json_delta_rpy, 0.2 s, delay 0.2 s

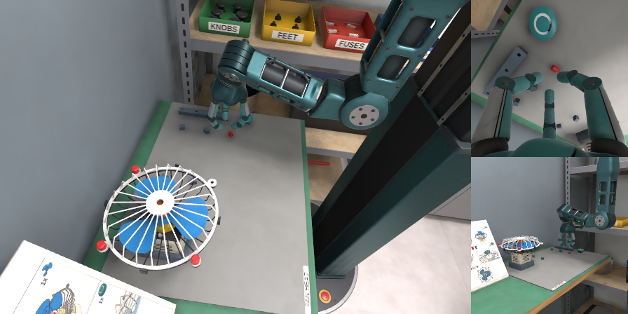R 346 -124 57, 0 0 -100, -15 99 0, 30, tips 0 -23 152, 21 12 152, -20 12 152. Base. Camera 362 426 578, -6 -63 -77, -100 0 8

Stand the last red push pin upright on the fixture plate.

{"arm": {"position": {"x": -6.7, "y": -4.1, "z": -9.7}, "rotation": {"roll": 0.0, "pitch": 0.0, "yaw": -2.8}}}
